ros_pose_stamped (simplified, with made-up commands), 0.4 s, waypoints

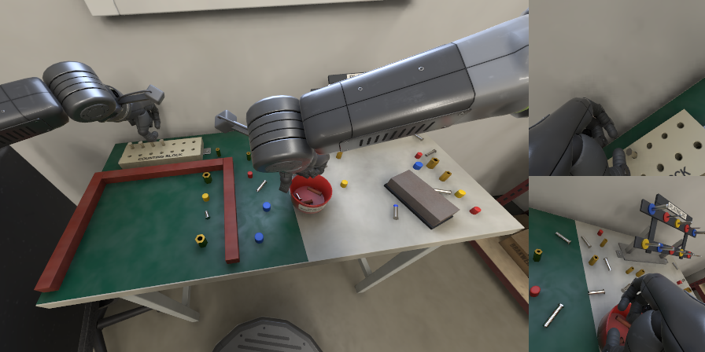R 446 -11 59, 0 0 -100, 90 -44 0, 14, tips 17 27 107, 17 68 108, 6 44 74, -10 40 66, -22 39 59. L 566 356 65, 12 2 -99, -96 -24 -12, 7, tips 17 -32 106, 18 -63 108, 6 -44 74, -10 -40 66, -22 -39 60. Base. Camera 160 12 406, 64 9 -76, 12 -99 -2
right_pose: {position: {x: 0.4463, y: -0.0115, z: 0.0593}, orientation: {x: -0.848, y: -0.530, z: 0.001, w: 0.002}}
right_gripper: {position: 0.0143}
right_thumb: {thumb_x: 0.0175, thumb_y: 0.0267, thumb_z: 0.1067}
right_index: {index_x: 0.0171, index_y: 0.0681, index_z: 0.1075}
right_middle: {middle_x: 0.0064, middle_y: 0.0438, middle_z: 0.0736}
right_ring: {ring_x: -0.0098, ring_y: 0.0401, ring_z: 0.0660}
right_little: {little_x: -0.0216, little_y: 0.0392, little_z: 0.0594}
left_pose: {position: {x: 0.5663, y: 0.3565, z: 0.0647}, orientation: {x: -0.785, y: 0.617, z: -0.043, w: 0.043}}
left_gripper: {position: 0.0066}
left_thumb: {thumb_x: 0.0174, thumb_y: -0.0316, thumb_z: 0.1064}
left_index: {index_x: 0.0178, index_y: -0.0629, index_z: 0.1080}
left_middle: {middle_x: 0.0065, middle_y: -0.0435, middle_z: 0.0742}
left_ring: {ring_x: -0.0098, ring_y: -0.0400, ring_z: 0.0658}
left_little: {little_x: -0.0215, little_y: -0.0391, little_z: 0.0596}
base: {forward: 0.0000, left: 0.0000, turn_left: 0.000}

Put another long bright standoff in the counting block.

right_pose: {position: {x: 0.4492, y: 0.0374, z: 0.0357}, orientation: {x: -0.969, y: -0.247, z: 0.000, w: 0.001}}
right_gripper: {position: 0.0145}
right_thumb: {thumb_x: 0.0175, thumb_y: 0.0265, thumb_z: 0.1068}
right_index: {index_x: 0.0169, index_y: 0.0681, index_z: 0.1075}
right_middle: {middle_x: 0.0064, middle_y: 0.0439, middle_z: 0.0738}
right_ring: {ring_x: -0.0099, ring_y: 0.0399, ring_z: 0.0657}
right_little: {little_x: -0.0213, little_y: 0.0391, little_z: 0.0589}
left_pose: {position: {x: 0.5664, y: 0.3561, z: 0.0648}, orientation: {x: -0.784, y: 0.617, z: -0.043, w: 0.043}}
left_gripper: {position: 0.0070}
left_thumb: {thumb_x: 0.0174, thumb_y: -0.0308, thumb_z: 0.1063}
left_index: {index_x: 0.0183, index_y: -0.0624, index_z: 0.1079}
left_middle: {middle_x: 0.0065, middle_y: -0.0436, middle_z: 0.0740}
left_ring: {ring_x: -0.0098, ring_y: -0.0401, ring_z: 0.0660}
left_little: {little_x: -0.0212, little_y: -0.0391, little_z: 0.0594}
base: {forward: 0.0000, left: 0.0001, turn_left: 0.000}
